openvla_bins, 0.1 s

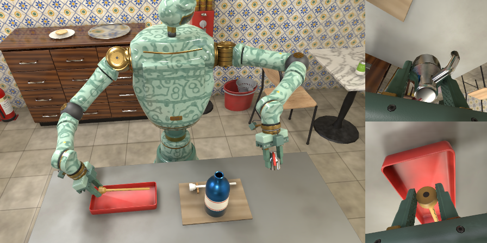R -341 279 1102, 40 69 61, -7 -64 77, 31. L 341 153 1013, 15 96 22, 92 -22 33, 45. Base. Camera 991, -1 -77 -64

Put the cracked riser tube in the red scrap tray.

128 131 130 128 128 128 64 128 128 128 128 128 128 82 128 128 128
